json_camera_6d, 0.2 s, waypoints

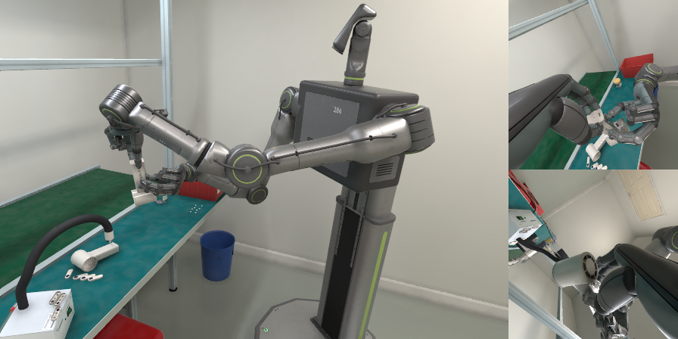R -349 36 994, -76 -14 -63, 52 44 -73, 23, tips 20 35 148, 28 75 149, 8 76 148, -12 51 67, -26 49 61. L -354 -29 953, -3 84 55, 45 50 -74, 24, tips 18 -35 148, 28 -77 149, 7 -78 149, -12 -51 67, -26 -50 61. Camera 731, 7 -94 -35
{"right": {"position": [-0.349, 0.036, 0.994], "rotation": [-0.378, 0.888, 0.262, 0.522, 0.438, -0.732], "gripper": 0.023, "thumb": [0.020, 0.035, 0.148], "index": [0.028, 0.075, 0.149], "middle": [0.008, 0.076, 0.148], "ring": [-0.012, 0.051, 0.067], "little": [-0.026, 0.049, 0.061]}, "left": {"position": [-0.354, -0.029, 0.953], "rotation": [0.891, -0.226, 0.393, 0.453, 0.499, -0.739], "gripper": 0.024, "thumb": [0.018, -0.035, 0.148], "index": [0.028, -0.077, 0.149], "middle": [0.007, -0.078, 0.149], "ring": [-0.012, -0.051, 0.067], "little": [-0.026, -0.050, 0.061]}}

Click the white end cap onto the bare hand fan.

{"right": {"position": [-0.350, 0.031, 0.990], "rotation": [-0.380, 0.889, 0.257, 0.521, 0.435, -0.734], "gripper": 0.008, "thumb": [0.021, 0.070, 0.133], "index": [0.025, 0.058, 0.143], "middle": [0.007, 0.059, 0.141], "ring": [-0.012, 0.050, 0.067], "little": [-0.026, 0.049, 0.061]}, "left": {"position": [-0.352, -0.019, 0.958], "rotation": [0.891, -0.231, 0.390, 0.453, 0.497, -0.740], "gripper": 0.010, "thumb": [0.022, -0.070, 0.133], "index": [0.026, -0.059, 0.142], "middle": [0.006, -0.059, 0.141], "ring": [-0.012, -0.051, 0.067], "little": [-0.026, -0.050, 0.061]}}
